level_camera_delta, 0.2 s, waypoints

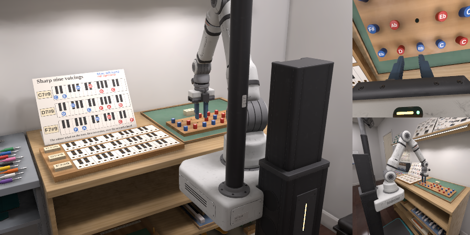R 103 502 1466, -1 100 -1, 91 1 41, 31. Base. Camera 586, -1 33 94, 100 2 0

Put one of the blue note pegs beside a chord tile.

R538504528501493500500 B500500500
